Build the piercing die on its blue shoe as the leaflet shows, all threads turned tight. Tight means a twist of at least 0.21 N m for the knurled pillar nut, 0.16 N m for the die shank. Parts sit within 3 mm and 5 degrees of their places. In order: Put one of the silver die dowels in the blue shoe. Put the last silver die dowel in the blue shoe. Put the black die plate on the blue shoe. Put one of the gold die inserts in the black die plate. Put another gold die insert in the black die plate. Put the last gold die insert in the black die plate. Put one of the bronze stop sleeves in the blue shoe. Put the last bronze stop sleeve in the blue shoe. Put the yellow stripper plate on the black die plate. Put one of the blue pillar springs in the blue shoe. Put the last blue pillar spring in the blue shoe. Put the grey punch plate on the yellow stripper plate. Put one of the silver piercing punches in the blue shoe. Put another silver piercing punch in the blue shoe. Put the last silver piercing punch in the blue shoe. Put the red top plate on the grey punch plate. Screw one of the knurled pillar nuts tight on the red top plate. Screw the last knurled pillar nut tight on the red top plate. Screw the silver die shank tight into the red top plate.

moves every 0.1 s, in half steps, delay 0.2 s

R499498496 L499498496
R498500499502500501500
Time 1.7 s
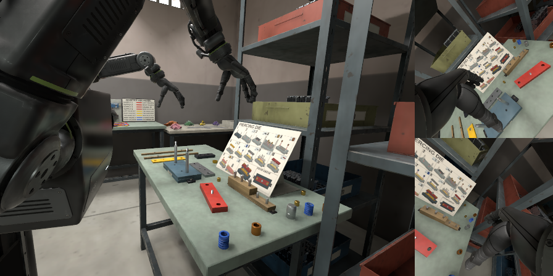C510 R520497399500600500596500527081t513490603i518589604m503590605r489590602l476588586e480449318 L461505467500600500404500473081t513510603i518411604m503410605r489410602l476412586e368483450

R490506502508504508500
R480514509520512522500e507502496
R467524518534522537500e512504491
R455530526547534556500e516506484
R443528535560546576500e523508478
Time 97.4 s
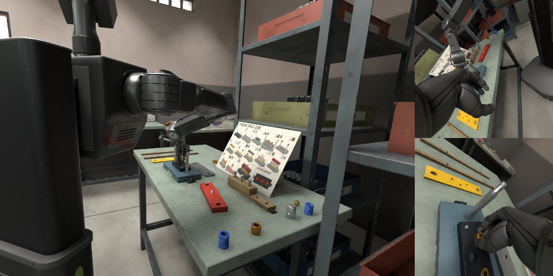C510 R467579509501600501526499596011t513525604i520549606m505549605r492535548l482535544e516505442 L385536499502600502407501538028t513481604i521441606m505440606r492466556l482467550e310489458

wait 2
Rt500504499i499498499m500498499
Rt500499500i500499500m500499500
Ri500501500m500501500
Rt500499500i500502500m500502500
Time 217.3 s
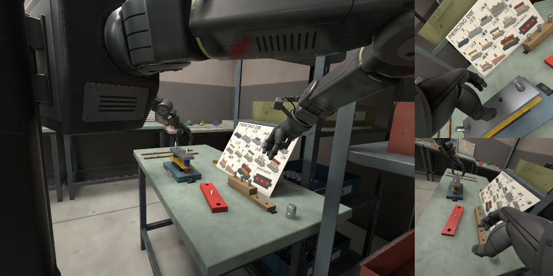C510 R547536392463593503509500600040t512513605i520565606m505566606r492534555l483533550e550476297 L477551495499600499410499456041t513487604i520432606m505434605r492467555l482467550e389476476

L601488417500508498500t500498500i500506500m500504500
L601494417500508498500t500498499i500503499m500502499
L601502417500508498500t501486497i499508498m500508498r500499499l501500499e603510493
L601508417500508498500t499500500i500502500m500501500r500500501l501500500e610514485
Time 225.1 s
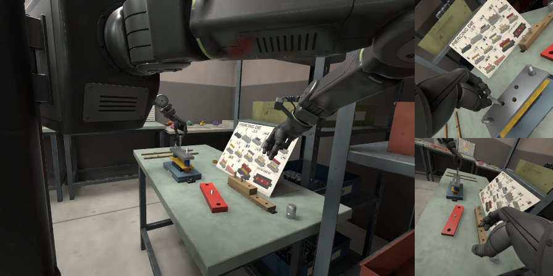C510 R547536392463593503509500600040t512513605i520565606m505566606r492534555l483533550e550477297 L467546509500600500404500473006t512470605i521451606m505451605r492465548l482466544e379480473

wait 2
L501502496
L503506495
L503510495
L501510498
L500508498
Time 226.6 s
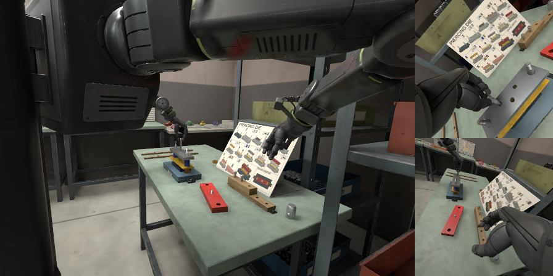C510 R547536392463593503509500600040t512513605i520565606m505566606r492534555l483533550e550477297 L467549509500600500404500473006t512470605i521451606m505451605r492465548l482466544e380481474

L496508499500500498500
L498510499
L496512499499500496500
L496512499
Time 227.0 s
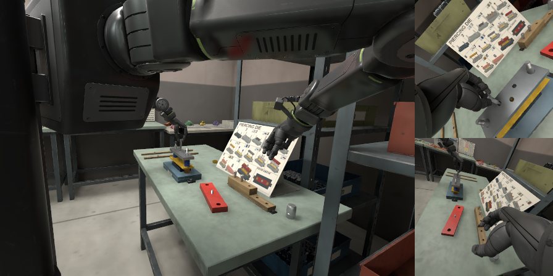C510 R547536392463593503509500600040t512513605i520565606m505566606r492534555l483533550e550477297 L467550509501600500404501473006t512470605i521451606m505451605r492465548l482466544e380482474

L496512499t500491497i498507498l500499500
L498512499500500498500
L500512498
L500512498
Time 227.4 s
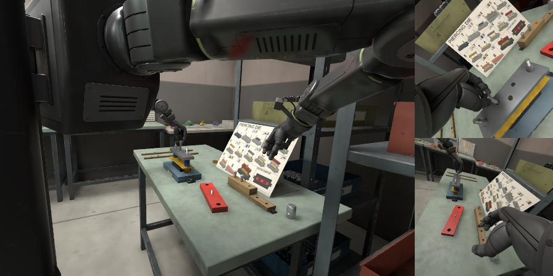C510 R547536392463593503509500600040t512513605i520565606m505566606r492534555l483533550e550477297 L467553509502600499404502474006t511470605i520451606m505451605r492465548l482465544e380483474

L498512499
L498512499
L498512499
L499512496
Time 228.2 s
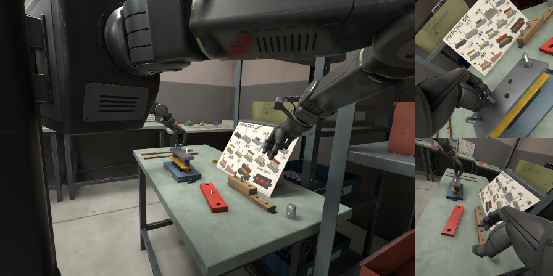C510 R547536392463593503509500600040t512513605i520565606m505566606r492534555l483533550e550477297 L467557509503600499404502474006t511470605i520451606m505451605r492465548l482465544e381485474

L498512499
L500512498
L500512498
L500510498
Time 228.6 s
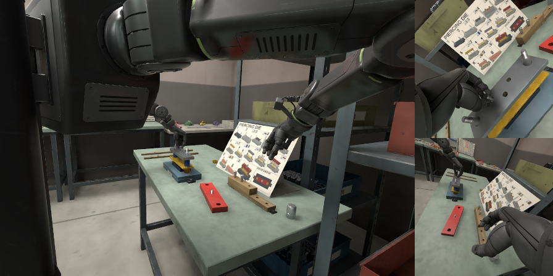C510 R547536392463593503509500600040t512513605i520565606m505566606r492534555l483533550e550477297 L467560509503600499404502473006t511470605i520451606m505451605r492465548l482465544e382487474

L498506499
L498502499
hold
hold
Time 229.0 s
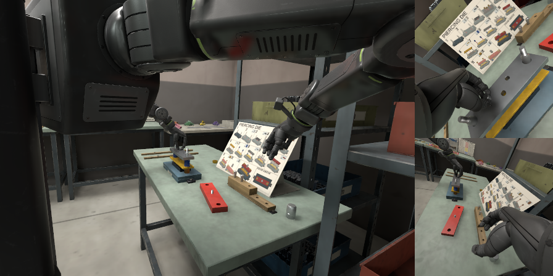C510 R547536392463593503509500600040t512513605i520565606m505566606r492534555l483533550e550477297 L467561509503600499404502473006t511470605i520451606m505451605r492465548l482465544e382487474

Lt501495499i499503499m500502499
Lt499500500i500501500m500501500
Lt500501500i500499500m500499500
Lt500501500i500498500m500498500
Lt500502500i500497500m500497500
Lt500503500i500497500m500497500
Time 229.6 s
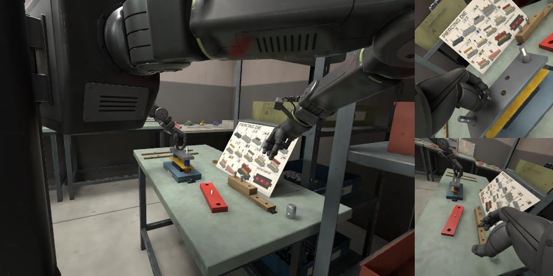C510 R547536392463593503509500600040t512513605i520565606m505566606r492534555l483533550e550477297 L467561509503600499404502473009t511472605i520450606m505450605r492465548l482465544e382487474

Lt501507500i500493500m500492500r500501502l500500501
Li500494499m500495500r500502503l501502503
Lt502504499i500496499r500501505
Lm501499500l500501502
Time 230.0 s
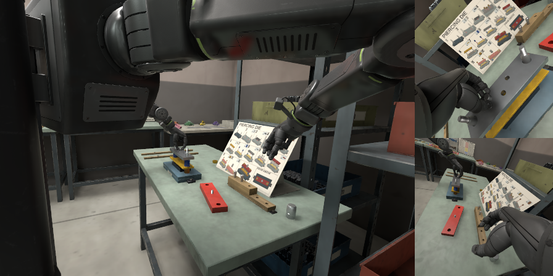C510 R547536392463593503509500600040t512513605i520565606m505566606r492534555l483533550e550477297 L467561509503600499404502473019t511476605i520445606m505445605r492465549l482465544e382487474

Lr500500503l500500501
Ll500500501
Lr500500502l500500501
Ll500500501
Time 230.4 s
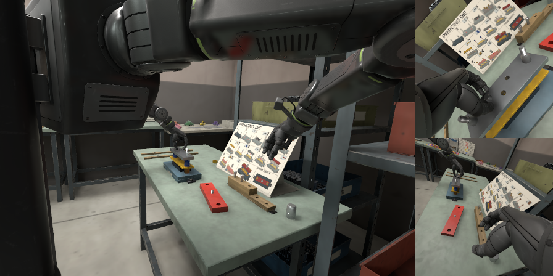C510 R547536392463593503509500600040t512513605i520565606m505566606r492534555l483533550e550477297 L467561509503600499404502473023t513479604i520443605m506443605r492466555l482467548e382487474

Ll500500501
Ll500500501
L500488498l500500501
L501470496l500500501
L518462483e510476506
L546470462l501500501
L574486440
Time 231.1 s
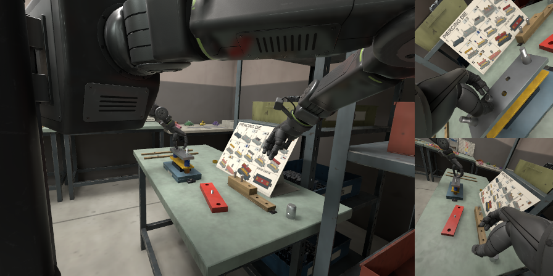C510 R547536392463593503509500600040t512513605i520565606m505566606r492534555l483533550e550477297 L467559509503600499404502473023t513478604i520443605m506443605r492466555l482467549e382485474

L589500428500500502500
L596506422
L596510422
L596510420e581514504
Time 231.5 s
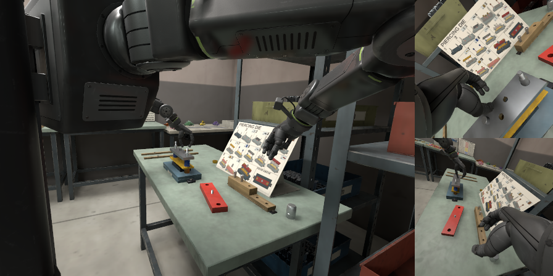C510 R547536392463593503509500600040t512513605i520565606m505566606r492534555l483533550e550476297 L479557499502600499404502473023t513479604i520443605m506443605r492466555l482467550e391484476

L594510421500500500500e589516501
L594510423e592518496
L596510422e590522490
L596510422e595524484
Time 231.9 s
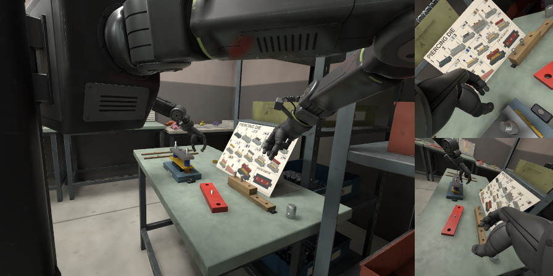C510 R547536392463593503509500600040t512513605i520565606m505566606r492534555l483533550e550477297 L496559486501600499404501473023t513479604i520443605m506443605r492466555l482467550e405486476

L596510422502500500500e598524478
L594510423e596524472
L594510423e598524465
L594510423500500500500e601522458
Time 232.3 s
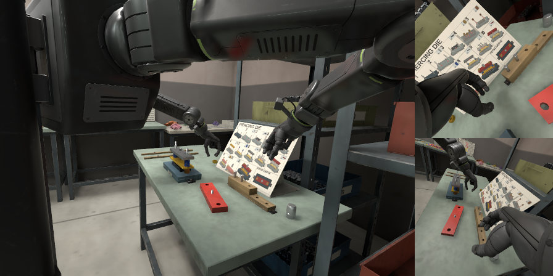C510 R547536392463593503509500600040t512513605i520565606m505566606r492534555l483533550e550477297 L513561473501600500404501473023t513479604i520443605m506443605r492466555l482467550e421490472

L594510423e599522451
L589510428e594522446
L579510435502500500500e585516446
L560516450e566516452
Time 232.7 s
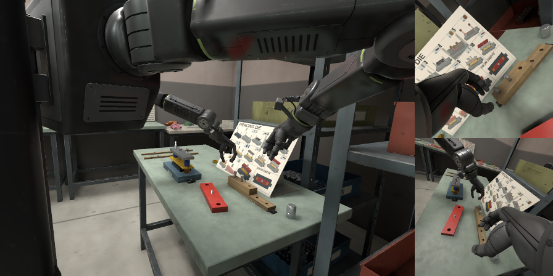C510 R547536392463593503509500600040t512513605i520565606m505566606r492534555l483533550e550477297 L529563459500600500404500473023t513479604i520443605m506443605r492466555l482467550e438494465

L535522468e545518464
L516524484e525520475
hold
L498506499500500500500
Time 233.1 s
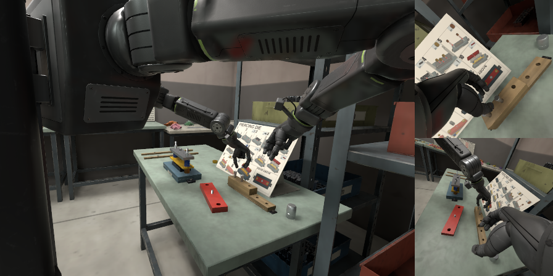C510 R547536392463593503509500600040t512513605i520565606m505566606r492534555l483533550e550477297 L539566451500600500404500473023t513479604i520443605m506443605r492466555l482467550e447497458

hold
hold
hold
hold
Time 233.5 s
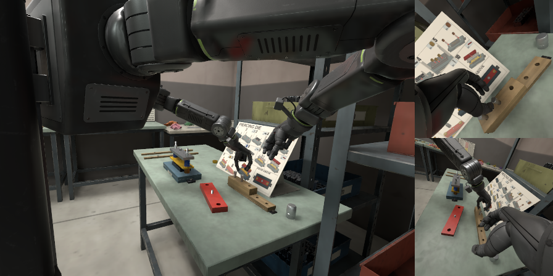C510 R547536392463593503509500600040t512513605i520565606m505566606r492534555l483533550e550477297 L540568451500600500404500473023t513479604i520443605m506443605r492466555l482467550e447497457

hold
L494498501
hold
hold
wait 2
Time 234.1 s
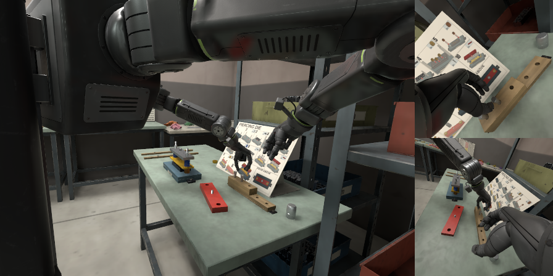C510 R547536392463593503509500600040t512513605i520565606m505566606r492534555l483533550e550477297 L540568451500600500404500473023t513479604i520443605m506443605r492466555l482467550e447497458

L498508499
L498520499
L500528498
L500530498500500498500
L498528499
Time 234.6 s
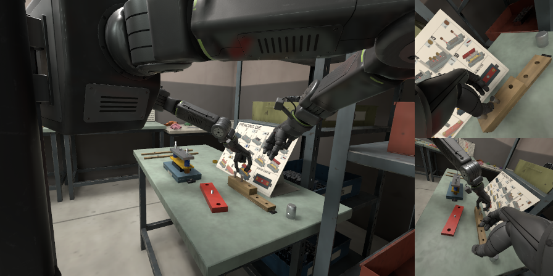C510 R547536392463593503509500600040t512513605i520565606m505566606r492534555l483533550e550477297 L540570451500600500404500473023t513479604i520443605m506443605r492466555l482467550e447499457

L497522497
L496512499
L496506499
hold
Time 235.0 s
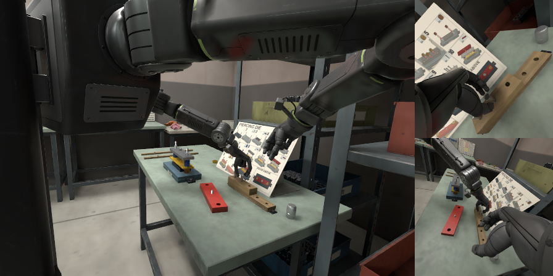C510 R547536392463593503509500600040t512513605i520565606m505566606r492534555l483533550e550477297 L540575451500600500404500473023t513479604i520443605m506443605r492466555l482467550e448502455

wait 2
Lt500498500i500502500m500503500
Lt500496500i500504500m500505500
Li500504500m500505500
Lt500496500i500504500m500506500
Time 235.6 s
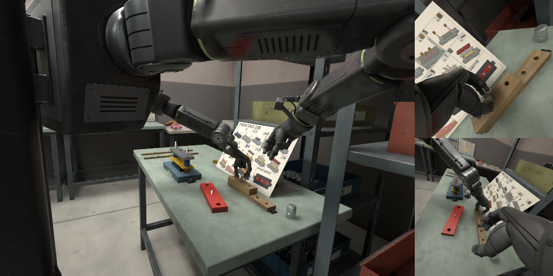C510 R547536392463593503509500600040t512513605i520565606m505566606r492534555l483533550e550477297 L540575451500600500404500473022t513478604i520443605m506444605r492466555l482467550e448502455

Lt500497500i500505500m500506500
Lt500497500m500506500
Lt500497500i500505500m500506499
Lt500496500i500505500m500501499
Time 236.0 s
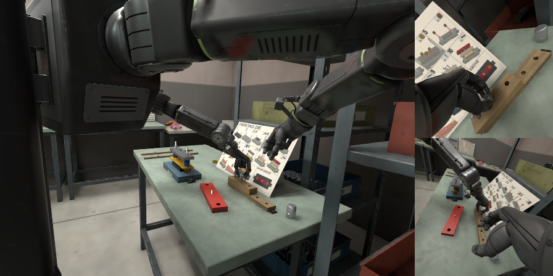C510 R547536392463593503509500600040t512513605i520565606m505566606r492534555l483533550e550477297 L540575451500600500404500473011t513473604i520449605m506451606r492466555l482467550e448502455

Lt499500500i500502500m500501499
Lt500495499i499502499m499503499
L498496499r500500497l500500498
L498482499t501493498i499503499m500504499
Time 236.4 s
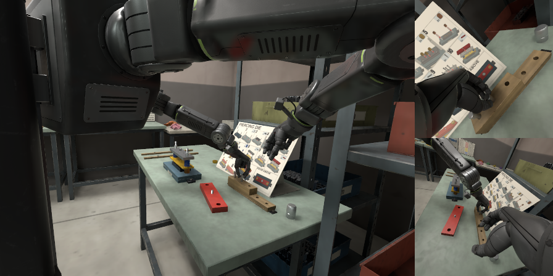C510 R547536392463593503509500600040t512513605i520565606m505566606r492534555l483533550e550477297 L540575451500600500404500473009t512473605i521451606m506452605r492466555l482467550e448502455

L498464499
L496436499m500503499r500500498l500500498
L496412501r500500498e492448525
L491390504t500495499e487436530
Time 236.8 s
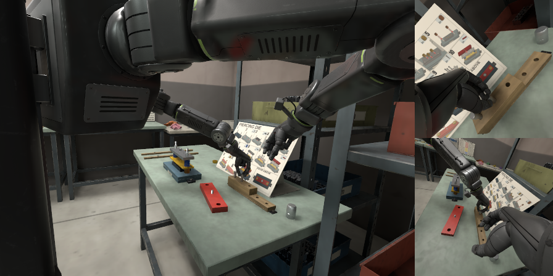C510 R547536392463593503509500600040t512513605i520565606m505566606r492534555l483533550e550477297 L540572451500600500404500473007t513472604i520451606m506454605r492466553l482467548e447499457

L478384512t500494499i499504499r500499498l500499499e476428537
L448406530t500493498i499505498l500499499
L418438551m500503498l500499498
L397464567r500499498
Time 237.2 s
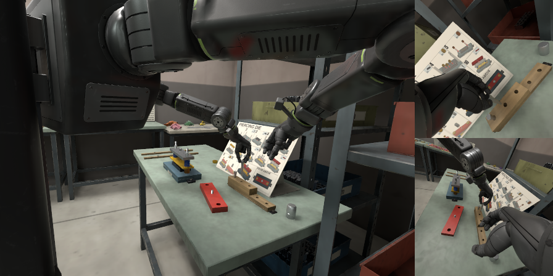C510 R547536392463593503509500600040t512513605i520565606m505566606r492534555l483533550e550477297 L538554452501600500404501473007t513472605i520451606m505454605r492466551l482466546e442488463

L386478572t501492498
L384482572m500503499e391478542
L384484572
L385486574
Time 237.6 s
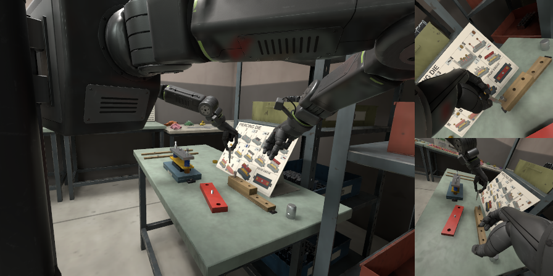C510 R547536392463593503509500600040t512513605i520565606m505566606r492534555l483533550e550477296 L522547463501600500404501473007t513472604i520451605m505454605r492465549l482466544e424484473

L385486574
L385486574
L385486574e396480503
L385486574
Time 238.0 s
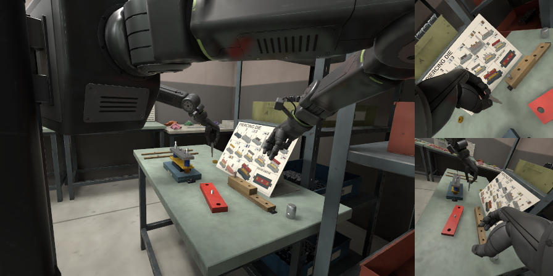C510 R547536392463593503509500600040t512513605i520565606m505566606r492534555l483533550e550477296 L503545476501600500404501473007t513472605i520451605m506454605r492465549l482466544e404481476

L388486571
L396488563
L411492555
L437508538t500494498
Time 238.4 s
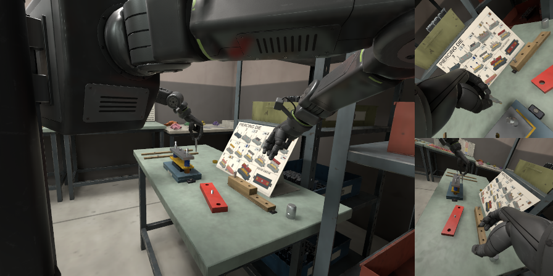C510 R547536392463593503509500600040t512513605i520565606m505566606r492534555l483533550e550477297 L484543489501600500404501473007t513472605i520451605m506454606r492465549l482466544e387479475

L465522523t500495498i499504499m500502499
L484522510r500500501
Ll500500501
hold
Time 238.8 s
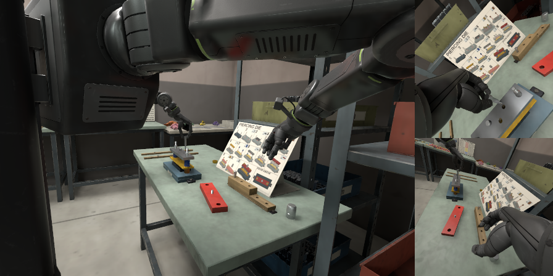C510 R547536392463593503509500600040t512513605i520565606m505566606r492534555l483533550e550477297 L474544495501600500404501473007t513472604i520451605m506454605r492465549l482466544e381480474

hold
hold
hold
hold
L501500498
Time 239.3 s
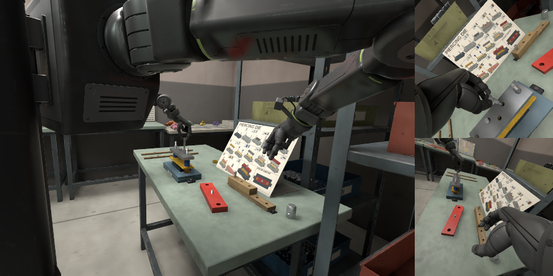C510 R547536392463593503509500600040t512513605i520565606m505566606r492534555l483533550e550477297 L474545496500600500404500473007t513472604i520451606m506454605r492465550l482466545e381480474

hold
hold
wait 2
L500502498
L500508498
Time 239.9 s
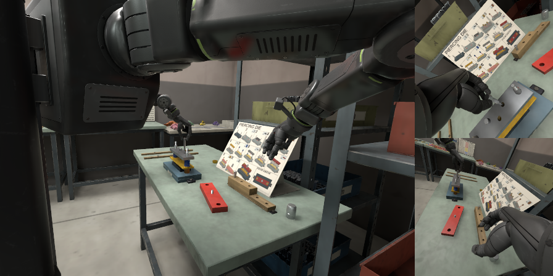C510 R547536392463593503509500600040t512513605i520565606m505566606r492534555l483533550e550477297 L474545496500600500404500473007t513472604i520451606m506454605r492465550l482466545e381480474

L500510498
L498510499
L498506499
L498504499
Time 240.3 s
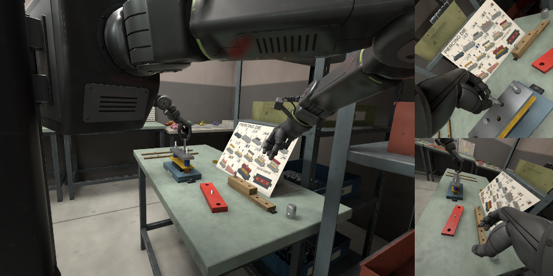C510 R547536392463593503509500600040t512513605i520565606m505566606r492534555l483533550e550477297 L474547496500600500404500473007t513472604i520451606m506454605r492465550l482466545e381481474

L500504498
L500504498
hold
L498502499
